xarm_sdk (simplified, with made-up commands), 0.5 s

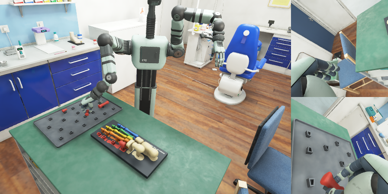R 515 -392 108, 1 -3 -100, 2 -100 3, 4, tips 13 29 104, 13 52 105, 6 38 53, -8 35 48. L 436 353 428, 0 0 -100, -100 0 0, 81, tips 13 10 103, 18 -89 104, 3 -89 105, -11 -90 102. Base. Camera 1403 -106 796, -84 6 -54, 4 100 5
right.set_servo_cartesian([514.7, -392.1, 107.6, 178.2, -0.8, 1.3])
right.set_gripper_position(37)
right.move_thumb(12.8, 28.7, 104.2)
right.move_index(13.4, 52.0, 105.0)
right.move_middle(5.7, 37.7, 53.0)
right.move_ring(-8.3, 35.4, 47.6)
left.set_servo_cartesian([435.5, 352.6, 428.4, 179.9, 0.0, -90.0])
left.set_gripper_position(850)
left.move_thumb(12.6, 10.3, 103.3)
left.move_index(17.7, -89.0, 104.3)
left.move_middle(3.4, -89.5, 105.3)
left.move_ring(-10.5, -90.1, 102.1)
base.move(0.0, 0.0, 0.0)

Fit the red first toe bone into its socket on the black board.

right.set_servo_cartesian([577.2, -338.0, 107.7, 177.8, -1.0, 22.8])
right.set_gripper_position(0)
right.move_thumb(13.7, 38.5, 101.1)
right.move_index(14.8, 43.2, 102.3)
right.move_middle(5.7, 37.7, 52.9)
right.move_ring(-8.3, 34.7, 48.2)
left.set_servo_cartesian([435.8, 353.0, 428.2, 179.9, 0.0, -90.0])
base.move(-0.1, 0.0, 0.0)
